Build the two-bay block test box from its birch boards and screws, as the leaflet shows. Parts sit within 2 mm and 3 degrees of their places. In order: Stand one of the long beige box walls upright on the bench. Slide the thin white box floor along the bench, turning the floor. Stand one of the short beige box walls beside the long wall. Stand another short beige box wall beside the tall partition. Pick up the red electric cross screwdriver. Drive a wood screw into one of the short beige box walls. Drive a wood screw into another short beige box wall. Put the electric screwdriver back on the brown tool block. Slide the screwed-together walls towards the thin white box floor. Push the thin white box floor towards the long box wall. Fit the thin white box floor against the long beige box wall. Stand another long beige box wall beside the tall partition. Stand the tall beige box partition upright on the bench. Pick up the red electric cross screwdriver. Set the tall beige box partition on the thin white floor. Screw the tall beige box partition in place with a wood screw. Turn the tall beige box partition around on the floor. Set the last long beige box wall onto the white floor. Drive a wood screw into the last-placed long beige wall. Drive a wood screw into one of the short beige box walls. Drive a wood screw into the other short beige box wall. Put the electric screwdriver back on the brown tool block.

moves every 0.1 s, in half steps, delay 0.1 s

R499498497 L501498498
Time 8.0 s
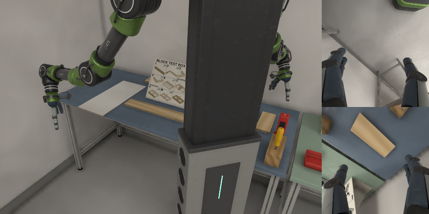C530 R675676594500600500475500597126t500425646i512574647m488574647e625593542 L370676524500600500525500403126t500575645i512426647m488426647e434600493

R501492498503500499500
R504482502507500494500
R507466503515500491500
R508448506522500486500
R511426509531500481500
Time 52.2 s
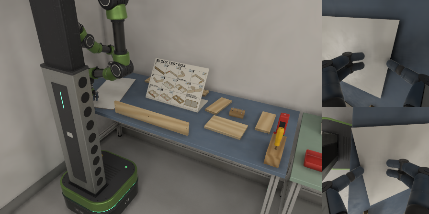C530 R380723646507594532519467593045t500468630i512530631m488530631e444636594 L403723759494594468519533593044t500531629i512470631m488470631e366624693

R532498526504482500500 L454504510497482501500
R540498529504478500500 L448506514497478501500
R547498532504474502500 L444506512497474501500
R551498534502474501500 L445504510497472501500
R552496535503474499500t500516495 L444504508497472501500
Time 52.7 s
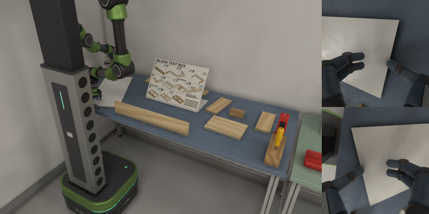C530 R389724650501594533504467594045t500468630i512530631m488530631e447636591 L394723764499594467505533594044t500531629i512470631m488470631e362624696

R552496536504474500500 L447504505497474501500
R553496537504474500500 L449504501497474503500t500485495
R553496537504474500500 L453504497495474502500
R553496537504474500500t500515494 L457504494496474500500
R553496539504474500500 L458504490497474501500
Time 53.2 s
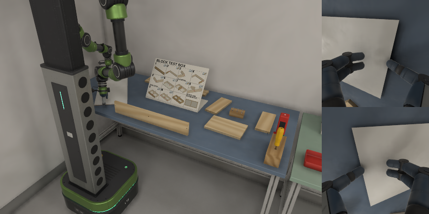C530 R401724655495595532485468593044t500469630i512530631m488530631e447636587 L383723768506594467486533593044t500531629i512470631m488470631e358624698

R552496541504476500500 L462504487497474501500
R552494541504476500500 L464504484497476501500
R552494541504476500500 L466504483497476501500
R552494541504476502500 L468506479497476501500
R551494543504476502500 L470504478497476501500
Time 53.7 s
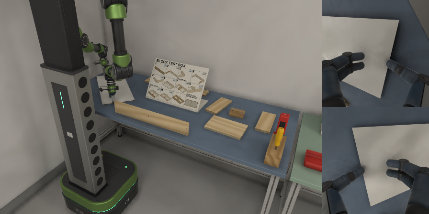C530 R413724661489595530469468589044t500469629i512530631m488530631e445635585 L375723769511594469469533589044t500531629i512470631m488470631e355625695

R550494545504476500500 L471504476496476500500
R550496545506476501500 L472504474496476500500t500485496
R549496546506476501500 L475504473498476499500
R548494548504476500500 L476502470498476499500
R547494547504476500500t500514495 L477504468498476499500t500485495
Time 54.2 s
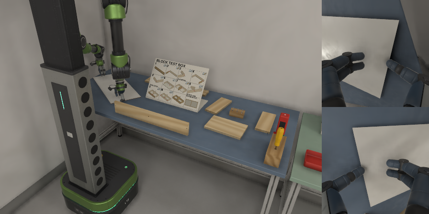C530 R425724667483594528453467582044t500469629i512530631m488530631e442636587 L369723767517594472454533582044t500531630i512470631m488470631e351628691

R546494549504476500500 L478504466496476500500
R548494550504476500500 L481504465496474500500
R547494552504476500500 L482502463496474498500t500484494
R545496551504476500500 L483504460496474498500
R543494555504474500500 L486504459498476499500
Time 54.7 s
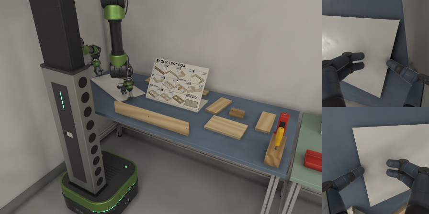C530 R436724675478595525440467573044t500469629i512530631m488530631e440636593 L363723763522594475439533572044t500532630i512470631m488470631e349630685

R542494554504474502500 L486502459498476499500
R541494556504474502500 L487502457498476499500t500484493
R539496555504474502500 L488502453496474498500
R538496557504474500500 L490504454496474498500
R535496558504474500500 L491504452496474498500t500484493
